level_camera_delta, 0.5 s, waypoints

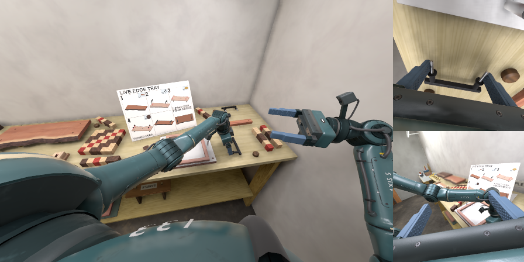R 231 237 311, -94 7 34, 34 -1 94, 110. L 172 542 498, 32 94 6, -13 -2 99, 101. Base. Camera 575, 0 66 75, 100 0 0

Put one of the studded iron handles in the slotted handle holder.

R500500500 L489449493515553489491 B500500500
